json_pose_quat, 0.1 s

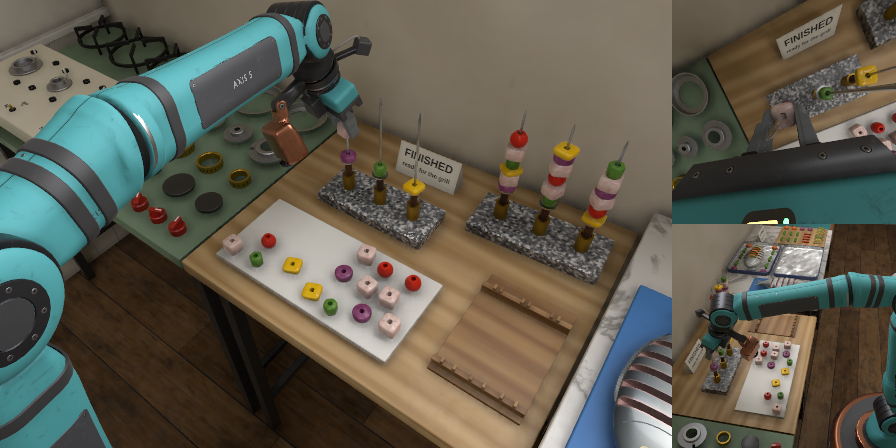R 764 61 174, 35 -11 -93, -29 -96 0, 28. Camera 120 -371 737, 55 41 -73, 54 -84 -6
{"arm": {"position": [0.764, 0.061, 0.174], "rotation": [0.028, 0.972, -0.143, 0.182], "gripper": 0.028}}

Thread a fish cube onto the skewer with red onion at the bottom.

{"arm": {"position": [0.763, 0.061, 0.133], "rotation": [0.028, 0.973, -0.143, 0.181], "gripper": 0.027}}
